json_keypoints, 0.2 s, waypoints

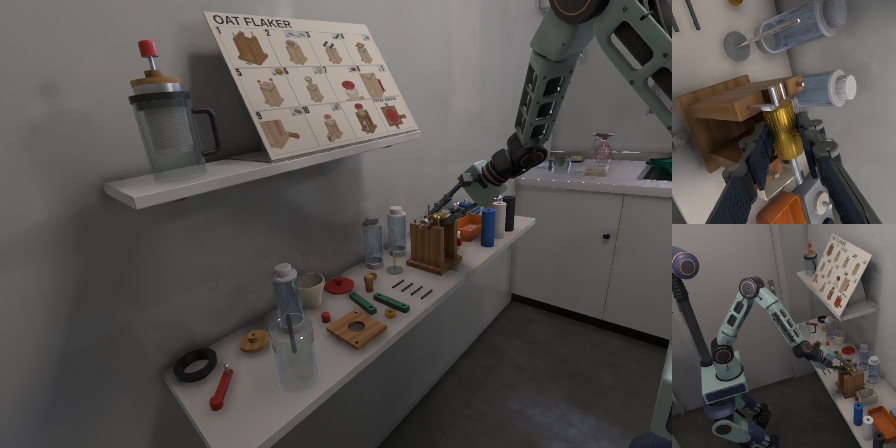R 590 -212 159, 75 1 -67, 67 0 75, 29. Base. Camera 108 597 480, 71 -62 -33, -68 -73 -11
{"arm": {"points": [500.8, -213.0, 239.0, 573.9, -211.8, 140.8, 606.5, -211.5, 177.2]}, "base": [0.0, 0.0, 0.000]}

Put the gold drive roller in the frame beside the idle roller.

{"arm": {"points": [501.0, -211.9, 237.8, 576.9, -210.8, 142.6, 604.2, -210.6, 173.3]}}
